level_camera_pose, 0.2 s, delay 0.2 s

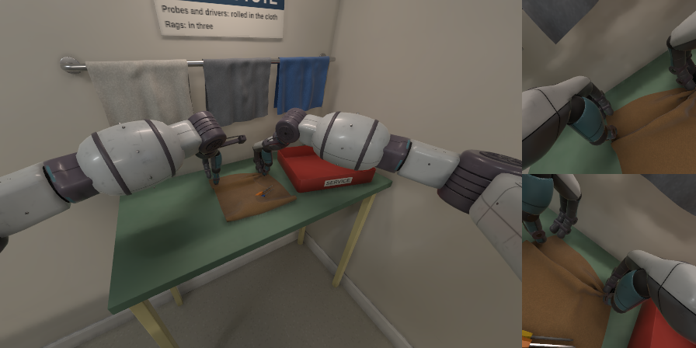R 10 418 669, -2 100 2, -56 -2 83, 0, tips 22 50 152, 30 69 154, 6 68 153. L -175 402 604, -1 100 3, 43 3 -90, 25, tips 22 -35 153, 30 -81 154, 6 -81 154. Base. Head -17 33. Camera 438, 0 54 84, 100 0 0
R502604417498600502444498583000t500500500i500500500m500500500 L456600401499600503543503410025t500500500i500500500m500500500 B500500500 E500500

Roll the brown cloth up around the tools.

R503605417499600502444498583000t501509497i500494497m500499500 L459598396499600502539503408025
